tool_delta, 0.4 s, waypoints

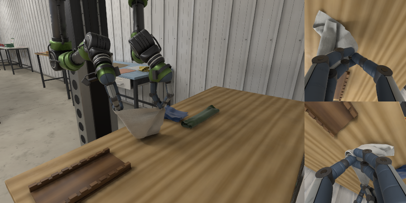R -124 243 626, 27 96 -9, -20 14 97, 0, tips 0 -7 145, 12 5 148, -12 -1 145. L 34 253 675, 6 100 -4, 83 -7 -55, 0, tips 0 2 144, 12 -10 145, -12 -1 147. Base. Camera 1279, 0 34 94, 100 1 0

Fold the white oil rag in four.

R467480478500508500500t500515492i500485493m500491496 L523515466497500503501t500488493i500506498m500513493 B500500500
